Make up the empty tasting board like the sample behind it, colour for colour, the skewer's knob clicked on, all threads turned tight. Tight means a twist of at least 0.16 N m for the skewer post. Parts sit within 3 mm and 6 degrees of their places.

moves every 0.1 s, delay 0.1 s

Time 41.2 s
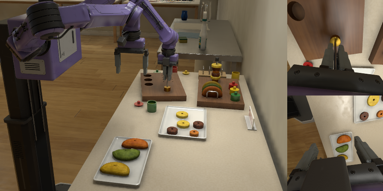C523 R493600544500600500599500483094e434540484 L535640637500600500598500478014e477530665

L500500500500427500500
L500499500500427500500
L500499500500428500500
L500499500500428500500
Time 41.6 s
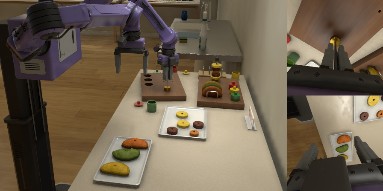C523 R493600544500600500599500483094e434540484 L535640637500600500582500557014e476528654

L500500500500428500500
L500500500500427500500
L500500500500427500500
L500500500500427499500
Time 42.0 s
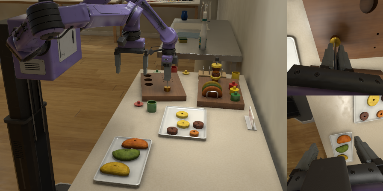C523 R493600544500600500599500483094e434540484 L535640637500600500516500599014e474528645

L500500500500428499500
L500500501500438500500
L500500500500459500500
hold
